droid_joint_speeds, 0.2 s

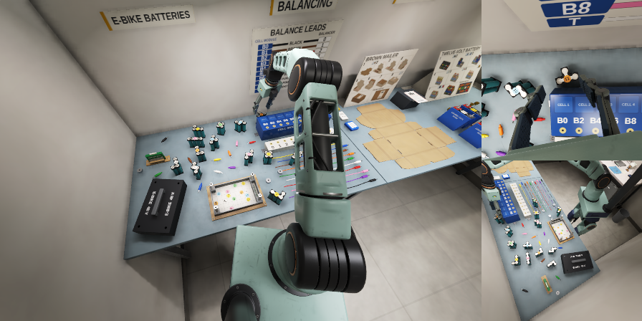R joints -2 62 8 52 0 53 -30, 752 103 129, 21 14 -97, 57 -82 0, 75. Torso joints 415. Base. Camera -9 142 719, 56 6 -83, 10 -99 0

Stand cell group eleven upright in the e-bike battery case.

[0.00, 0.25, 0.00, -0.29, -0.01, 0.04, -0.03, 0.46, 0.000, 0.000, 0.000, 0.00]
